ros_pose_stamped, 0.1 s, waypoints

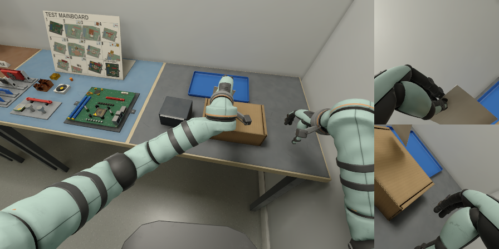R 459 -303 151, 0 0 -100, 100 0 0, 60, tips 13 3 105, 17 75 105, 3 76 106. L 588 -90 204, 66 -7 -75, -75 8 -66, 0, tips 12 -36 103, 19 -42 104, 3 -44 104. Base. Camera 122 4 607, 60 5 -80, 7 -100 -1
right_pose: {position: {x: 0.4588, y: -0.3026, z: 0.1513}, orientation: {x: -0.706, y: -0.708, z: 0.001, w: 0.002}}
right_gripper: {position: 0.0601}
right_thumb: {thumb_x: 0.0128, thumb_y: 0.0030, thumb_z: 0.1047}
right_index: {index_x: 0.0172, index_y: 0.0751, index_z: 0.1049}
right_middle: {middle_x: 0.0033, middle_y: 0.0763, middle_z: 0.1057}
left_pose: {position: {x: 0.5882, y: -0.0905, z: 0.2035}, orientation: {x: -0.626, y: 0.695, z: -0.264, w: 0.236}}
left_gripper: {position: 0.0000}
left_thumb: {thumb_x: 0.0125, thumb_y: -0.0357, thumb_z: 0.1032}
left_index: {index_x: 0.0186, index_y: -0.0422, index_z: 0.1042}
left_middle: {middle_x: 0.0029, middle_y: -0.0442, middle_z: 0.1041}
base: {forward: 0.0000, left: 0.0000, turn_left: 0.000}

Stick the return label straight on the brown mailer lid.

right_pose: {position: {x: 0.4586, y: -0.3019, z: 0.1516}, orientation: {x: -0.706, y: -0.708, z: 0.000, w: 0.002}}
right_gripper: {position: 0.0606}
right_thumb: {thumb_x: 0.0129, thumb_y: 0.0030, thumb_z: 0.1047}
right_index: {index_x: 0.0172, index_y: 0.0749, index_z: 0.1049}
right_middle: {middle_x: 0.0035, middle_y: 0.0771, middle_z: 0.1059}
left_pose: {position: {x: 0.5884, y: -0.1341, z: 0.1978}, orientation: {x: -0.625, y: 0.695, z: -0.267, w: 0.235}}
left_thumb: {thumb_x: 0.0165, thumb_y: -0.0587, thumb_z: 0.0912}
left_index: {index_x: 0.0157, index_y: -0.0269, index_z: 0.0956}
left_middle: {middle_x: 0.0039, middle_y: -0.0352, middle_z: 0.0991}
base: {forward: -0.0002, left: -0.0001, turn_left: 0.001}
